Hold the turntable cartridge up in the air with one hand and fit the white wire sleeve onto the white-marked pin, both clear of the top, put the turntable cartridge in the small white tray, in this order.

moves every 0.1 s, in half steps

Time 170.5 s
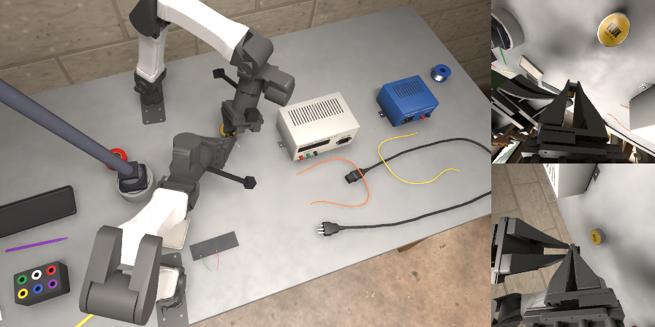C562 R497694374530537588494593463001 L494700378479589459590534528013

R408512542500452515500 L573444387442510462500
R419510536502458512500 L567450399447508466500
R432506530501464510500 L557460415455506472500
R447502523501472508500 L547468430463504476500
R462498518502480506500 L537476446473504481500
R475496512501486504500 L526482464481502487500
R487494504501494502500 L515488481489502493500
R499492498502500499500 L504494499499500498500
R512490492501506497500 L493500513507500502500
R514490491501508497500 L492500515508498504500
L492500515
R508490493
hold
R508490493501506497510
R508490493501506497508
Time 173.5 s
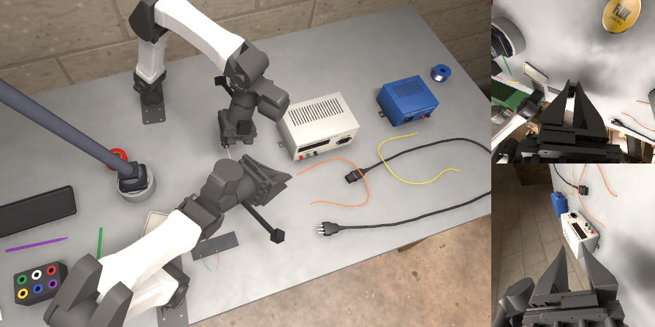C562 R531687339570535563478594472030 L491701370477591465595529512013

R567510359495552506500 L477520442517552482500
R559510355495552506500 L477518442517554480500
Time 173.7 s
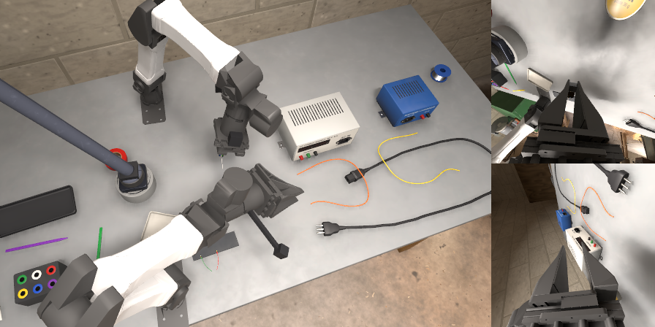C562 R536687332575534556476594475030 L489702366477592469597526504013

R550512354495552506500 L477518440517554480500
R541510351497552505500 L473516441514554479500
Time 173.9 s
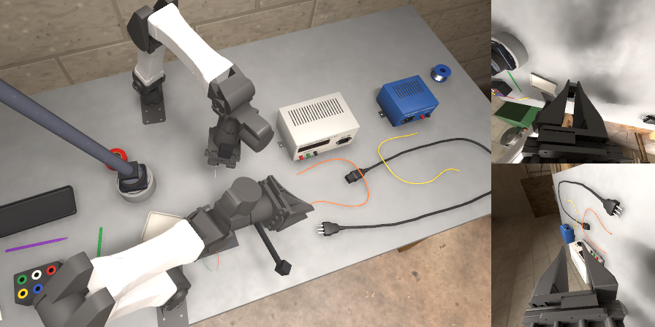C562 R541686322582535546473594478030 L487703360477594474597521492013

R529510354499552504500 L469516443515554481500
R520512364500548506500 L467516443514554479500
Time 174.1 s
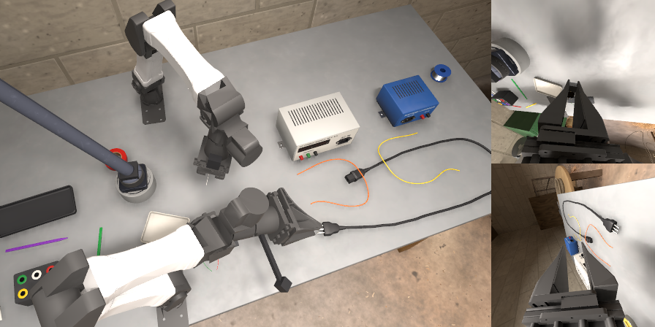C562 R545685308588534532470594483030 L483704354479596479596516477013

R509518382498540507500 L467516441514556479500
R500522414498528507500 L465518442516556478500
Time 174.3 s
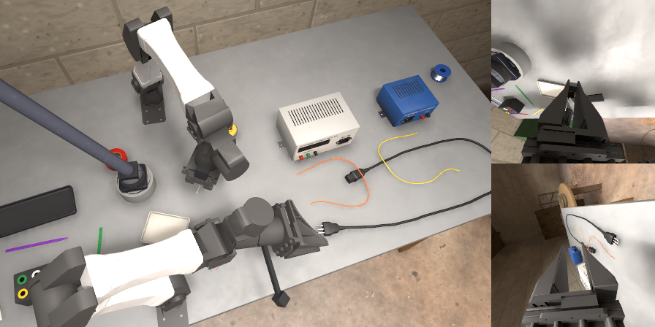C562 R547685300591534524469594486030 L480704349481597483593512465013

R494524447498518507500 L462520441516556478500
L460524439516556478500
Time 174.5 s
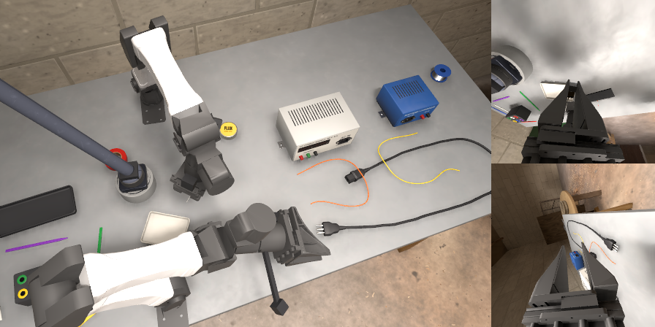C562 R547685297592534520468594487030 L476705343484598487588508453013

L459526437516556478500
L460526439516556478500
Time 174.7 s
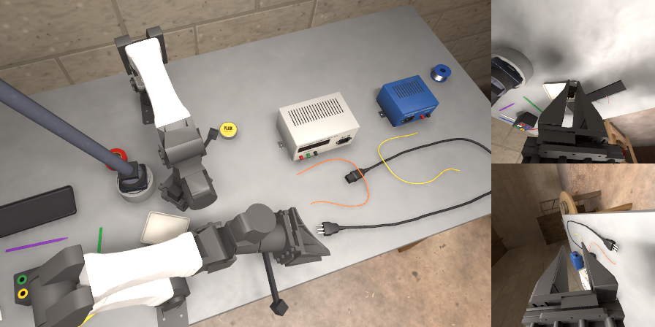C562 R547685297592534520468594487030 L472707338487599491582505442013

L462526439516556476500
L461530443516556476500
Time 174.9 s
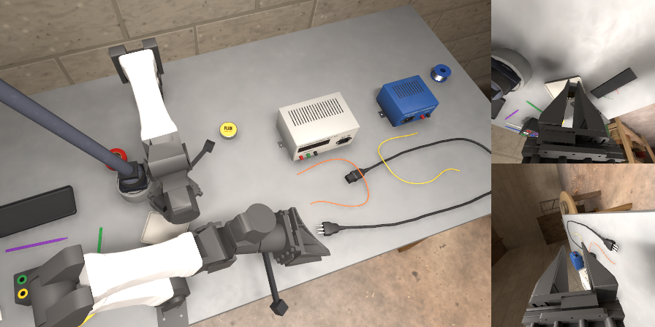C562 R547685297592534520468594487030 L469708332491599494574503432013

L457536444516554476500
L455554439511554475500
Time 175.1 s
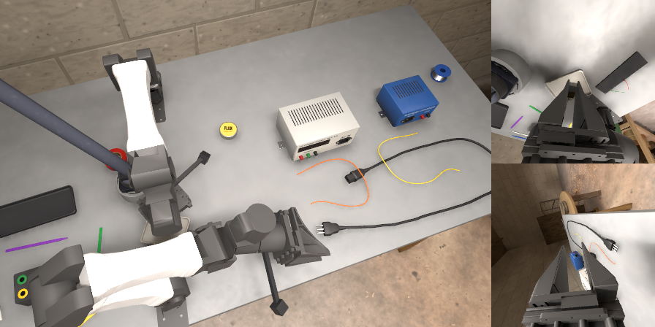C562 R547685297592534520468594487030 L465710327495600497565500424013

L456572434509550476500
L466590452508542481500
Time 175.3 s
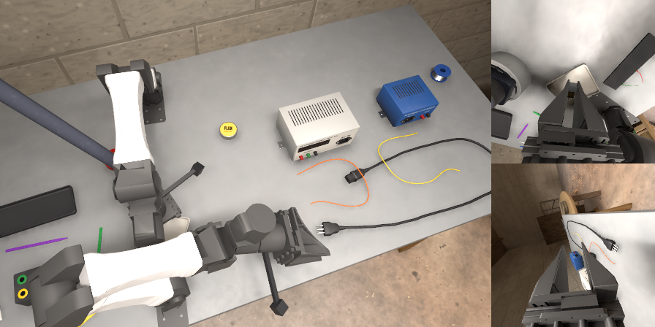C562 R547685297592534520468594487030 L460714324499600501555501417013

L481598466507532483500
L498586480
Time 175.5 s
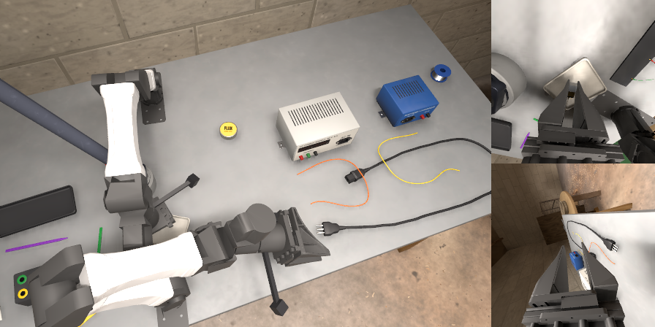C562 R547685297592534520468594487030 L457720322502600502549501413013

L506574494503512491500
L511558494
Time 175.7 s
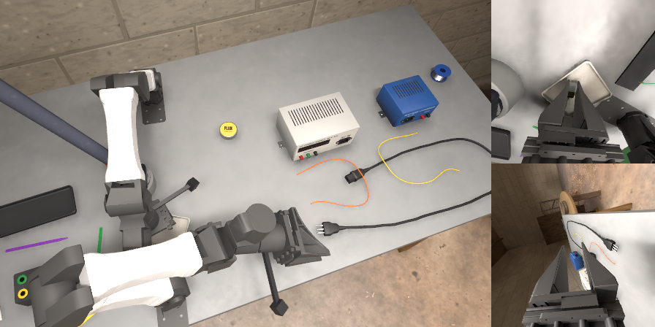C562 R547685297592534520468594487030 L457724323503600503547501412013

L512546492
R490520488
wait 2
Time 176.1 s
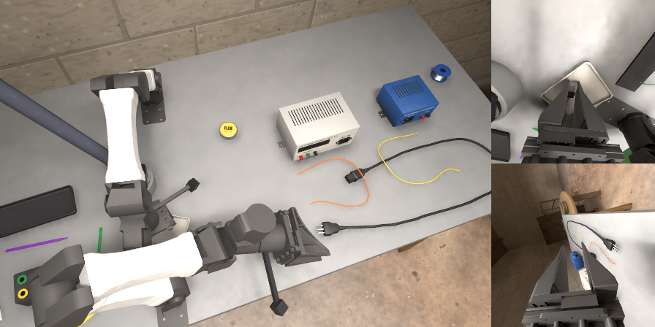C562 R547685297592534520468594487030 L457724322503600503547501412013

L506528498501502497500
L505518503503502497510
L503516503504502499507
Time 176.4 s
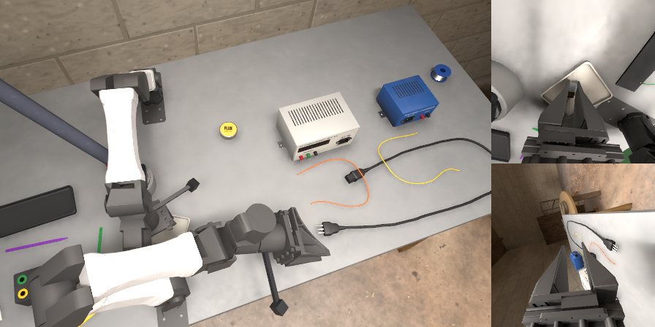C562 R547685297592534520468594487030 L457724322503600503547501412020

L503514503
hold
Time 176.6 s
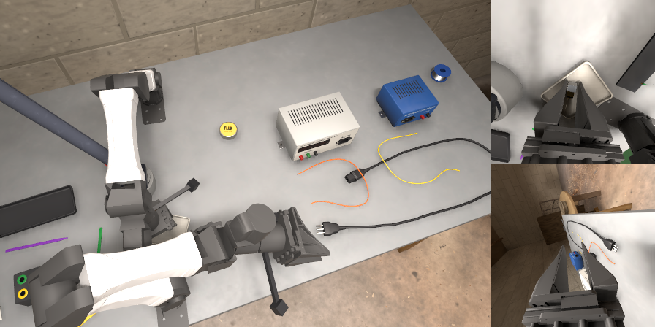C562 R547685297592534520468594487030 L457724323503600503547501412020

L505506503
L511470501501502497500
L518428503499502496515
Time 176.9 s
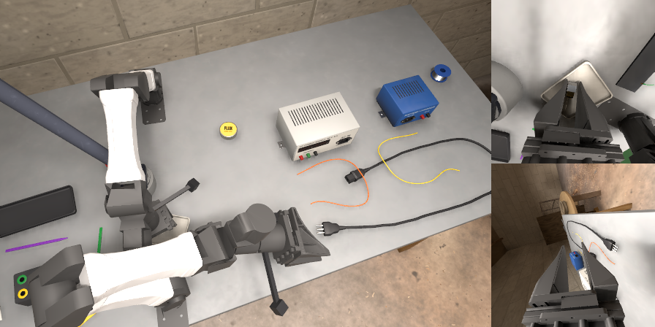C562 R547685297592534520468594487030 L458724323503600504547502412020

L537394524
L557372553501502496500
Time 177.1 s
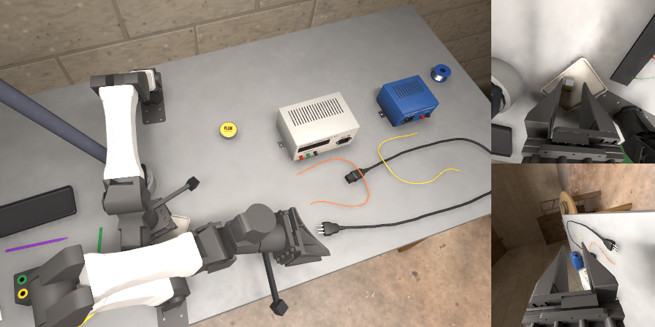C562 R547685297592534520468594487030 L459719322503600502547500412035

L578372595505502494500
L590372618
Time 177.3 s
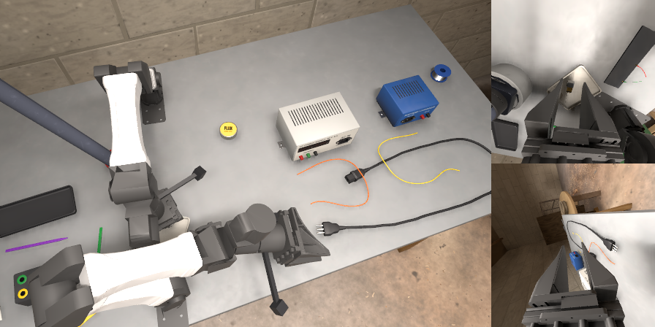C562 R547685297592534520468594487030 L464711327504600502548500412035

L586390624506504494500
L570420616
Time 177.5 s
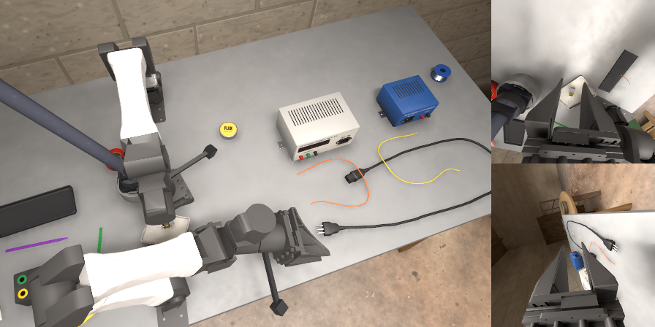C562 R547685297592534520468594487030 L471702336505600501549499413035

L546452584
hold
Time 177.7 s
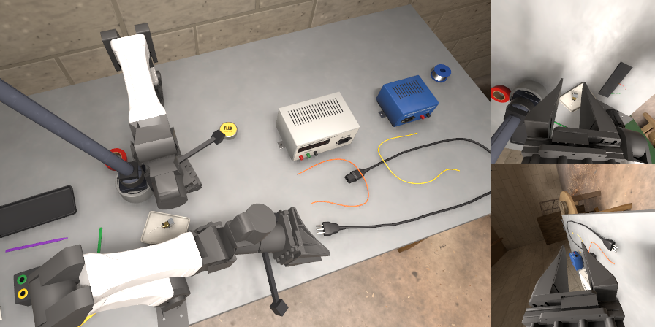C562 R547685297592534520468594487030 L475700341505600503549500413035

hold
hold
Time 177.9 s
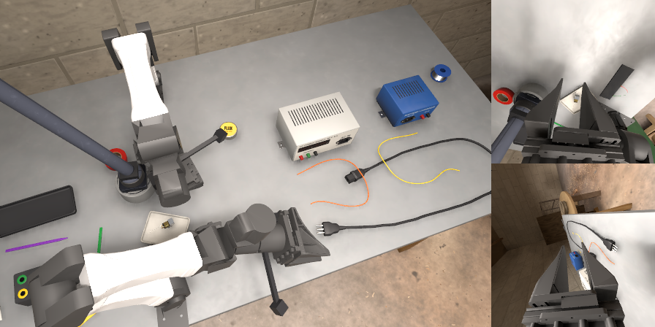C562 R547685297592534520468594487030 L475700342505600504548501412035

hold
hold
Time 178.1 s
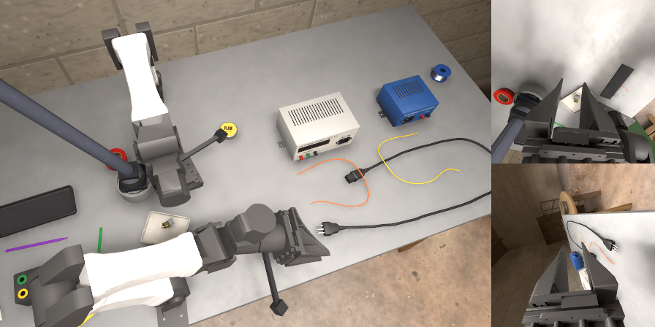C562 R547685297592534520468594487030 L475700342505600504548501412035

hold
hold
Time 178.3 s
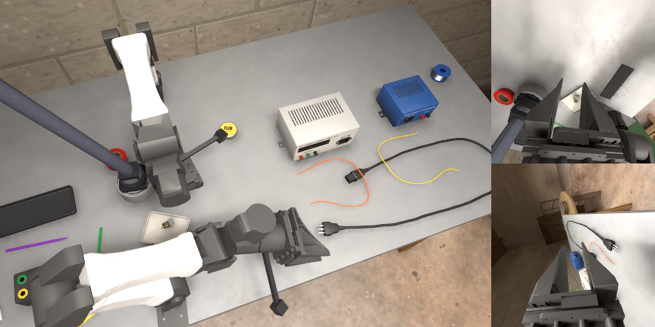C562 R547685297592534520468594487030 L475700342505600504547501412035

hold
hold
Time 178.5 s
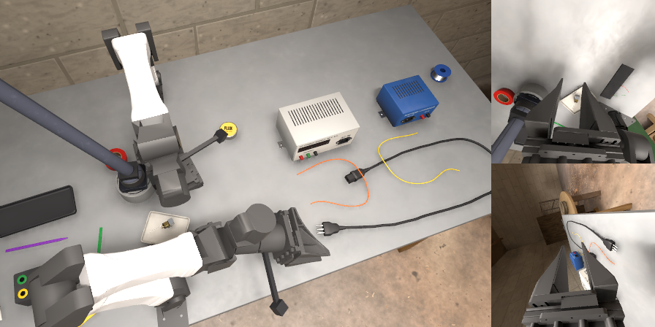C562 R547685297592534520468594487030 L475700342505600504547501412035

hold
hold
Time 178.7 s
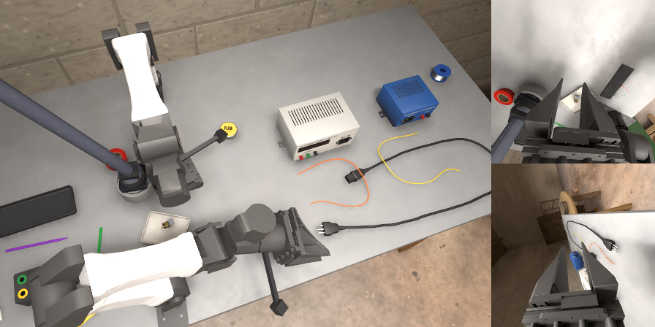C562 R547685297592534520468594487030 L475700342505600504547501412035

done
